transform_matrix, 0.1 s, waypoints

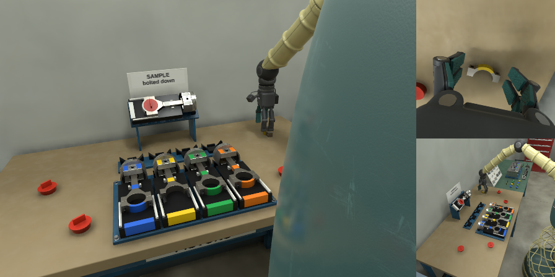R 833 -553 45, 1 0 -100, 86 -51 1, 88. Base. Camera 61 227 473, 77 -49 -41, -55 -83 -4
matrix: 0.506 0.863 0.007 0.833 0.863 -0.506 -0.002 -0.553 0.002 0.007 -1.000 0.045; gripper: 0.088
base: 0.000 0.000 0.000

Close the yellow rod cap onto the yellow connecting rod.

matrix: 0.509 0.860 0.011 0.833 0.860 -0.509 0.003 -0.554 0.008 0.008 -1.000 0.033
base: 0.000 0.000 0.001
